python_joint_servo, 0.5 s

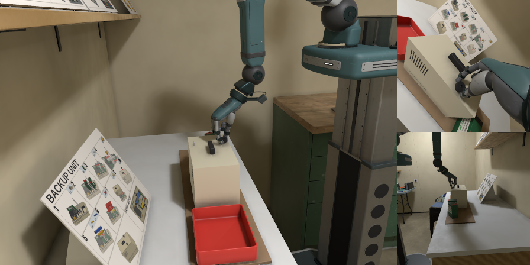R joints -2 51 131 -40 -2, 484 31 186, 1 -3 -100, 100 7 0, 0, tips 0 36 125, 29 60 126, 6 43 70. Torso joints 952. Camera 785 1007 587, -20 -92 -35, -97 23 -5
arm.servo_j([-0.041, 0.892, 2.289, -0.690, -0.042])
arm.gripper.move(0.000)
arm.move_thumb(0.000, 0.036, 0.125)
arm.move_index(0.029, 0.060, 0.126)
arm.move_middle(0.006, 0.043, 0.070)
torso.move(0.952)

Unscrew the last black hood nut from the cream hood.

arm.servo_j([-0.041, 0.894, 2.288, -0.689, -0.043])
arm.gripper.move(0.016)
arm.move_thumb(0.015, 0.026, 0.125)
arm.move_index(0.015, 0.070, 0.126)
